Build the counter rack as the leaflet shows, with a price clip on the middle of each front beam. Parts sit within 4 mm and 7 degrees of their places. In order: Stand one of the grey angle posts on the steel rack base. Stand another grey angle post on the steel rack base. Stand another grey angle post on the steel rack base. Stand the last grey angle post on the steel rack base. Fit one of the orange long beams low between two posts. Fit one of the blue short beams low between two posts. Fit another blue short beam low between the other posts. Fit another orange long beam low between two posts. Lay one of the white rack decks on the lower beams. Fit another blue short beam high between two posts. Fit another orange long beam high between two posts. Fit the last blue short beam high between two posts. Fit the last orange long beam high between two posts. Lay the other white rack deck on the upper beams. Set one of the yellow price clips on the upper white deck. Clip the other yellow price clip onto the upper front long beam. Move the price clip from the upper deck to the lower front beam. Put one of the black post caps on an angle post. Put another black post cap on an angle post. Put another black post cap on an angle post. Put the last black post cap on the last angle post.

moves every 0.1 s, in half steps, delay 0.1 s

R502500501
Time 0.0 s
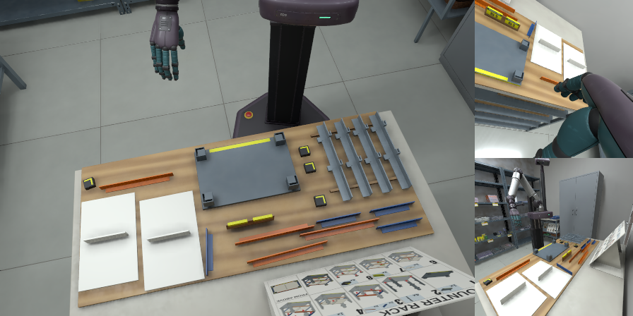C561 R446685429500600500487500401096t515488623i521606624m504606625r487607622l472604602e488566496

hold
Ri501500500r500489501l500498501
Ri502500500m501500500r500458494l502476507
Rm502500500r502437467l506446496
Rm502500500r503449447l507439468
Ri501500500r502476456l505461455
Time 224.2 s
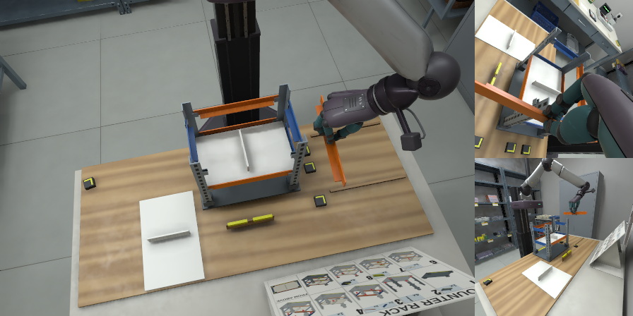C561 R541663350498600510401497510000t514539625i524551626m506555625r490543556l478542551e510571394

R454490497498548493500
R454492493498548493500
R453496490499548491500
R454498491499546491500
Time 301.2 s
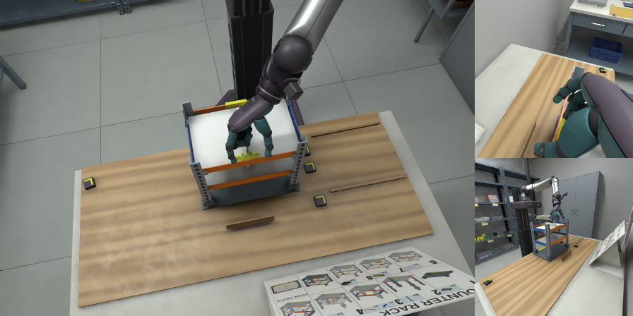C561 R498675347510582444402499480043t515507625i515586625m506544574r490540566l479539560e563583440

R494514523463500492500e470478482
R497516522465500492500e475492481
R497528516475500494500
R499536510482500496500
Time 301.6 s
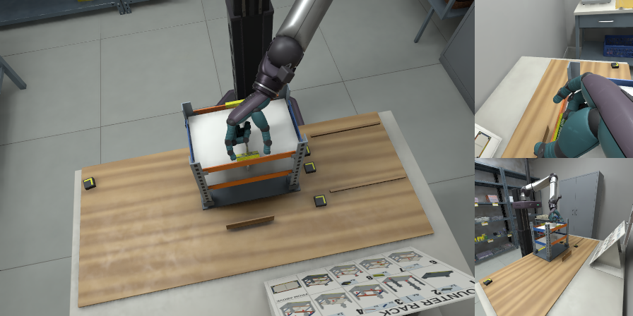C561 R497677350513570429402499481043t515507625i515586625m506544574r490540566l479539560e559581438

R498530506
R499518504
hold
hold
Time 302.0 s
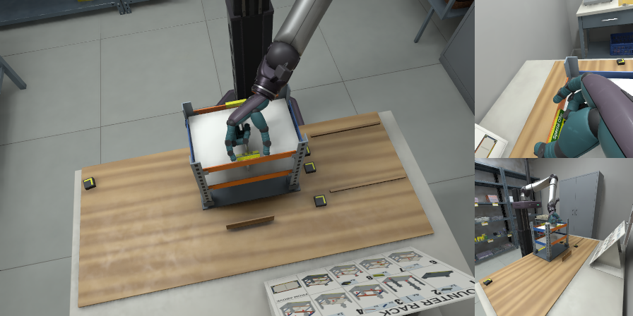C561 R497680350514564425402498481043t515507625i515586625m506544574r490540566l480539558e558583436

Rl498500502
Rt500503500i500494501
hold
Ri500495500
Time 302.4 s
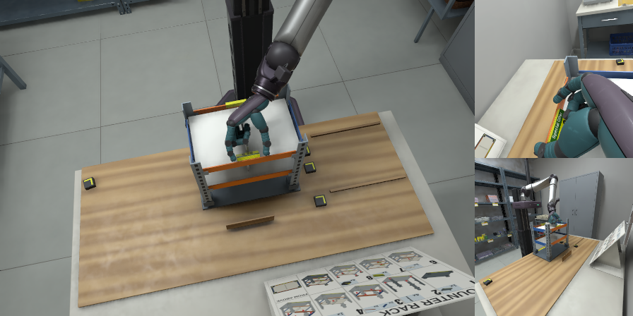C561 R497681350514565425402498481040t515508625i515583626m506544574r490540566l480539558e558583436

Rt500503500i500495500
Ri500495500
Rt500503500i500495500
Rt500504500i500494500
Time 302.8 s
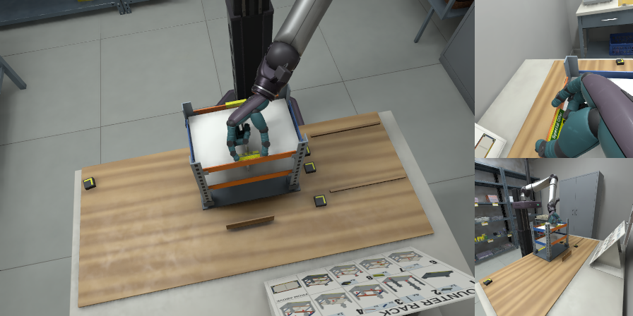C561 R497681350514565425402498480035t515511625i515577626m506544574r490540566l480539558e558583436

Rt500504500i500494500
Rt500504500i500494500
Rt500505500i500494500
Rt500505500i500493500r500501501
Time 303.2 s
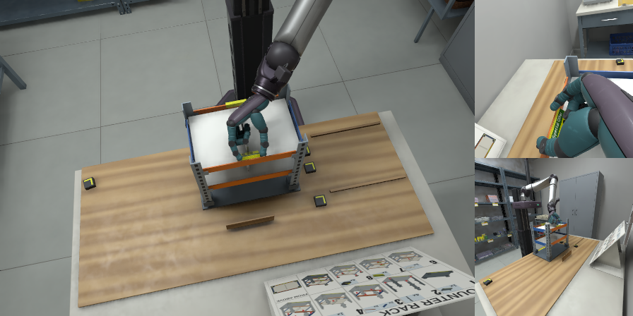C561 R497681350514565425402498480026t515516625i515570626m507544574r490540566l480539558e558583436

Rt500505500i500493500
Rt500505500i500493500
Rt500506500i501493500l498500501
Rt500506500i501493500
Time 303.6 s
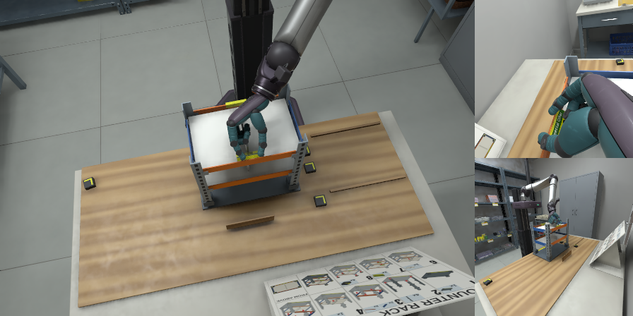C561 R497681350514565425402498480017t515521625i515562626m507544574r491540566l480539558e558583436

Rt500506500i501493500
Rt500506500i501493500
Rt500506500i501494499r501500500
Rt500506500
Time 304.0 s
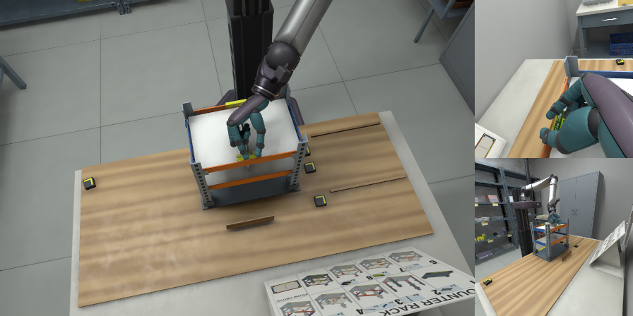C561 R497681350514565425402498480006t515528625i516554626m506544574r491540566l480540558e558583436

Rt500506500
R501508503t500506499
R501490503t500507500
R501470504t500506500r499500500
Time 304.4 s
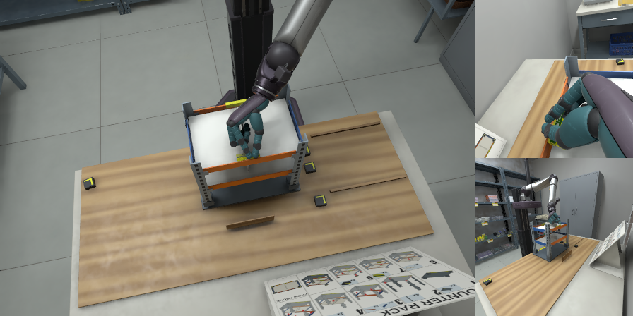C561 R497681351514565425402499480000t515535625i517549625m506544574r492540566l480540558e558583436

R499452504t500506500
R496446507t500504499i500499500
R498462506t500504498i500498499
Rt500505498i500496499m500500499r499500499l501500499
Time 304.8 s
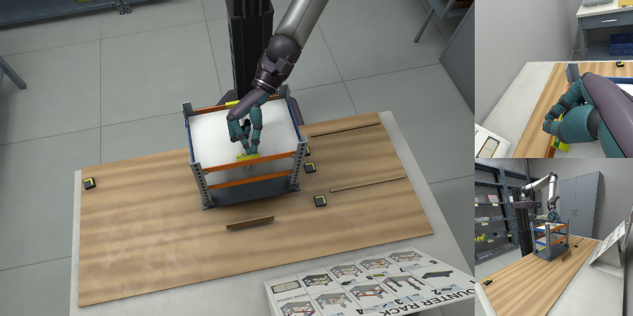C561 R497674351514564425402499481000t515539625i517551625m506544574r491540566l478539559e557578438

R497494501t501505498i501495498m500500497r499500497l501500498
Rl501500497
Rm500500497r500500497
Rm500500497r500501498l500501498
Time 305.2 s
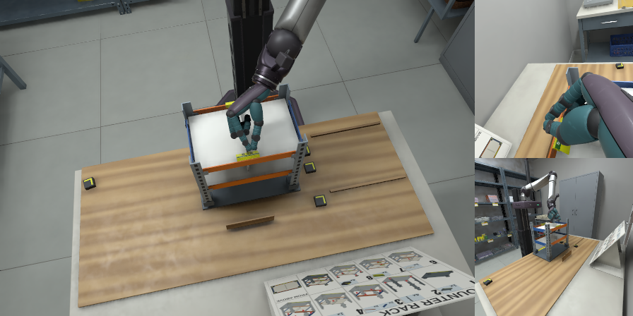C561 R497672351514564424402499481000t515539624i517550625m507544572r490540564l479539557e557576439

Rr500501498
R499500497506500500500t500502499i500499500r500501499
R499498491516500503500t500488501i498514502m500500502r500500502l500500501
R499496485526500504500t500473501i498530501m500500505l501498503
R499496483532500506500t500470500i498532499r500501503l500499504
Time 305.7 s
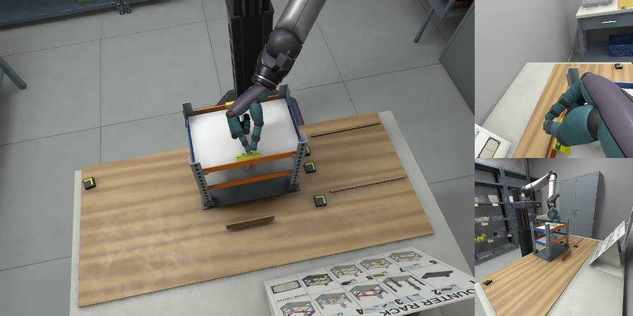C561 R497672350514566427402499481000t515538624i517554626m507544569r490541562l479540555e557576439

R502494482534500507500i499524497r500500502l500499503
R503496480535500508500t500490499r500500502
R503494480534500507500
R500496481532500506500m500500501
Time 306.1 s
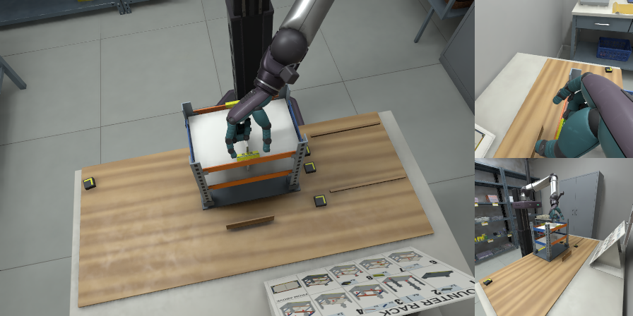C561 R498672347510582443402499481042t515508624i515586625m507544574r490541565l478539559e564583441

R499500485530500506500
R498504487525500506500
R499506491520500504500
hold
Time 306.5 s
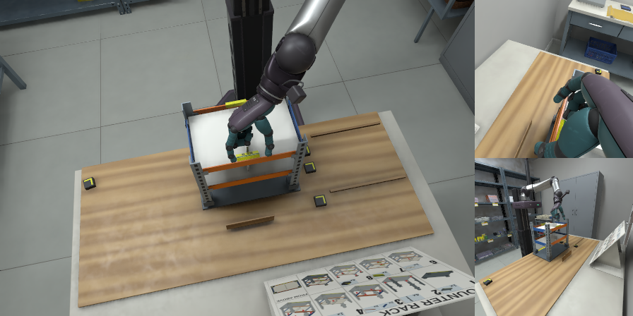C561 R498673345508590457402499480043t515507624i515587625m507544575r490541566l478539560e564587440

R498502499
hold
hold
R495504509488500498500
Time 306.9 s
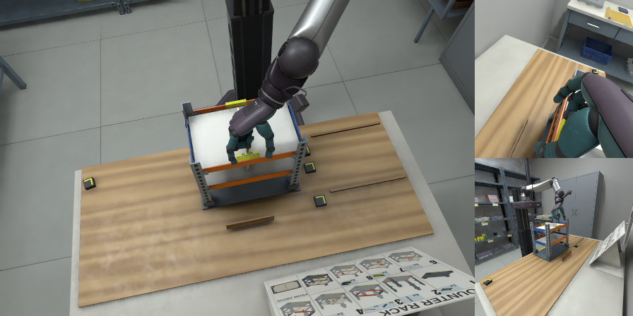C561 R498673344507592461402499480043t515507624i515587625m507544575r490541566l478539560e564589439

R495508515477500494500
R496512524466500493500
R496512526463500492500
R496516526463500492500
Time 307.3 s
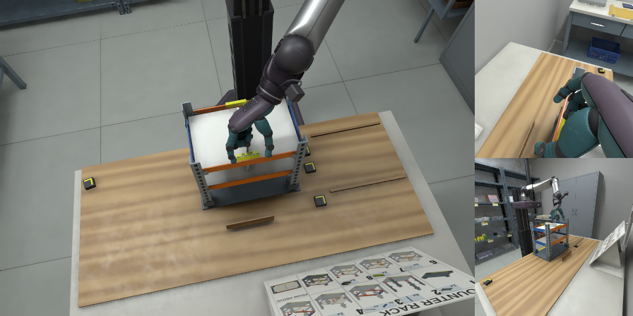C561 R498675347510584447402499480043t515507624i515587625m507544575r490541566l478539560e564585441

R494514525463500492500
R494516525463500492500
R496516524465500492500
R499526516473500493500
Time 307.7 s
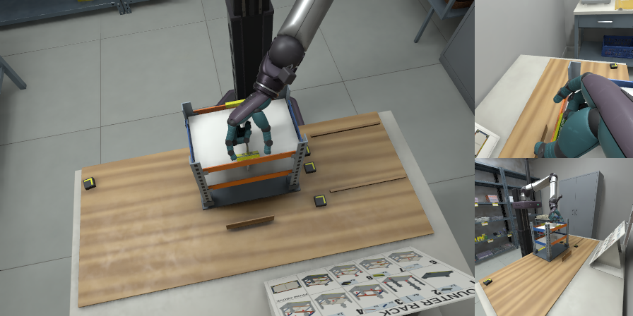C561 R497677349513571431402499481043t515507624i515587625m507544575r490541566l478539560e559580438

R499536510484500497500e490530480
R499530504492500497500e500532487
R499518504
hold
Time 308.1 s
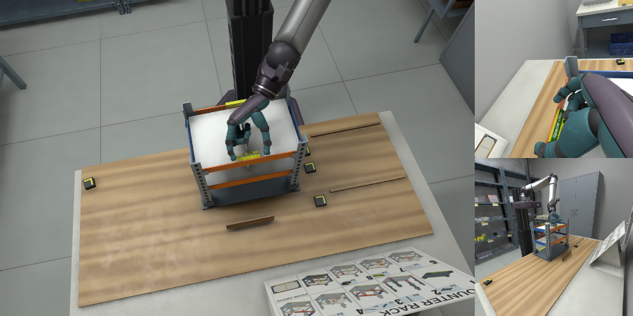C561 R497680351514564425402499481043t515507624i515587625m507544575r490541566l480539558e556582435

Rl499500502
hold
Rt500504500i500494500
hold
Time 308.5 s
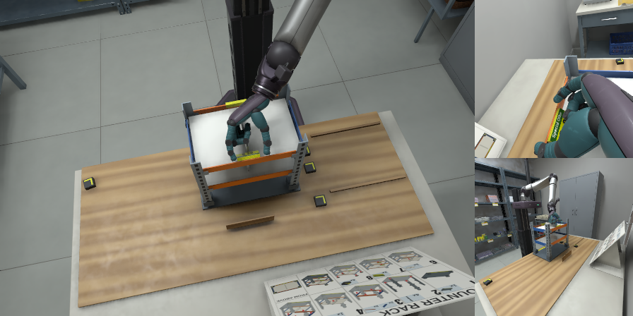C561 R497680351514565425402499481042t515508624i515585625m507544575r490541566l481539558e556582435

Rt500504500i500494500
Rt500504500i500495500l498500501
Ri500495500
Rt500503500i500495500
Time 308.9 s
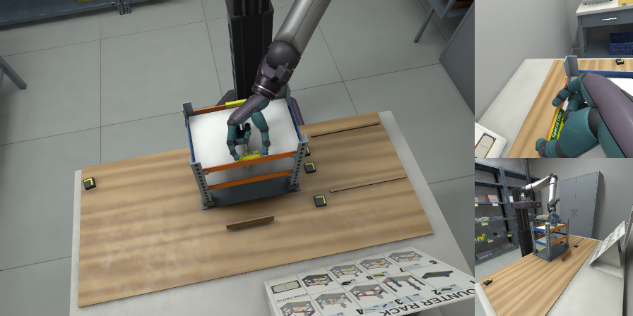C561 R497680351514565426402499480034t515512624i515579625m507544575r490541566l480539558e556582435

Rt500504500i500495500r501500501l498500502
Rt500504500i500495500
Rt500504500i500496500
Rt500504500i500496500l498500502
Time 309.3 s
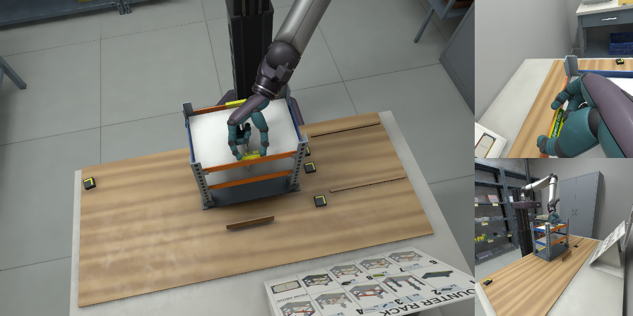C561 R497680351514565426402499480026t515517624i515572625m507544575r491540566l480539558e556582435

Rt500505500i500496500
Rt500505500i500496500
Rt500505500i500496500
Rt500505500i500496500
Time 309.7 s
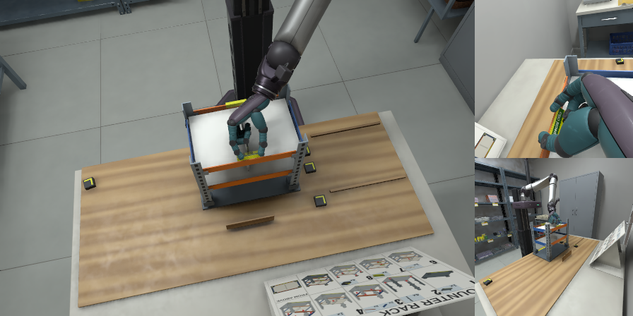C561 R497680351514565425402499481019t515522625i515568625m507544575r492540566l480539558e556582435

Rt500505500i500496500
Rt500505500i500496500
Rt500505500i500496500
Rt500505500i500495500
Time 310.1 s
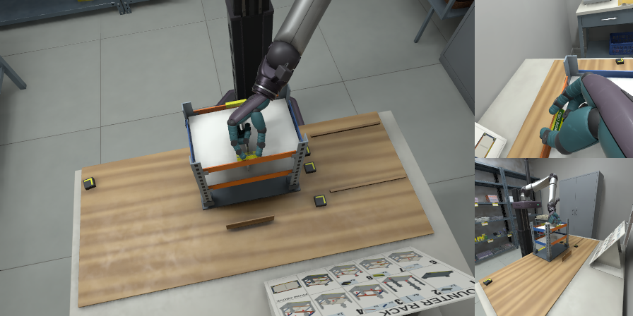C561 R497680351514565425402499481011t515528625i515564625m507544575r492540566l480539558e556582435

Rt500505500i501495500
Rt500505500i501495500
Rt500505500i501495500
Rt500505500i500495500
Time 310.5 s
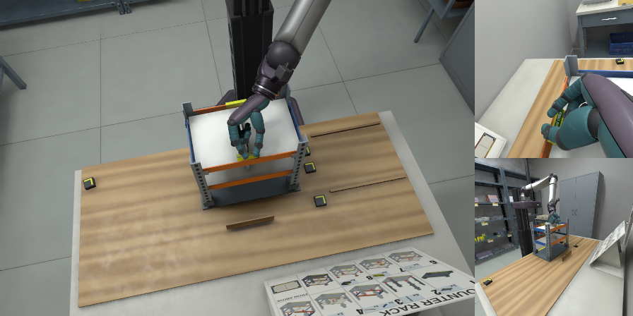C561 R497680351514565425402499481002t515534625i516558625m507544575r492540566l480539558e556582435

Rt500505500i500495500r499500500
Rt499505500i500495500
R502508501t500505500
R501492503t500504499i501496499l498500501
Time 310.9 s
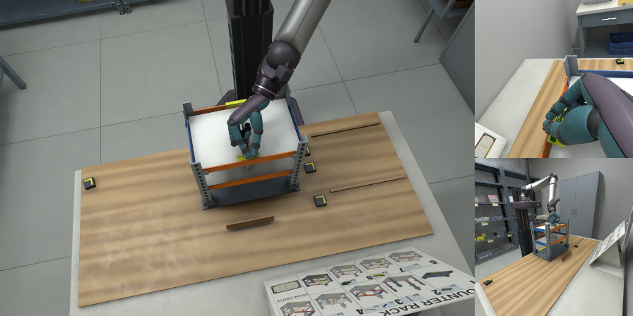C561 R497680351514565426402499481000t515539625i516553626m507544575r491540566l480539558e556582435

R501472504t501509497i502491497m500500497r500500498l498500499
R499454504t500506498i501494498r500500497l499500498
R496446505m500500497r500500497
R496460505m500500497r499500497l501501498
